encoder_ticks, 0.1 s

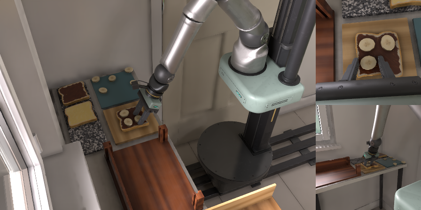R joints -19 35 -12 123 -9 -7 21, 565 70 46, 50 0 -87, 0 -100 0, 45. Torso joints 476. Base. Camera 840 1005 1118, -25 -65 -72, -93 36 -1
1828,2449,1917,3444,1948,1971,2284,45,476,0,0,2048

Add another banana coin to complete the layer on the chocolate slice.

1823,2433,1909,3451,1953,1983,2286,45,476,0,0,2048
